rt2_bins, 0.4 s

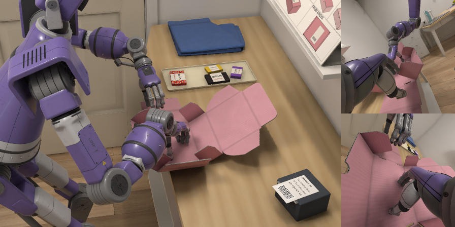R 425 -27 767, 13 -6 -99, 51 86 1, 74, tips 14 2 124, 21 93 125, 4 88 125, -13 91 122. L 372 153 820, 8 -40 -91, -19 89 -40, 58, tips 15 -10 124, 21 -85 125, 4 -83 126, -12 -84 121. Base. Camera 143 -1427 2023, 15 78 -61, 98 -18 0

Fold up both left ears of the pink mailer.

0 128 128 128 128 128 128 97 128 127 128 128 129 128 128 128 128 128 128 128 141 140 142 115 151 167 96 128 128 128 128 128 128 128 128 128 128 128 128 128 128 128
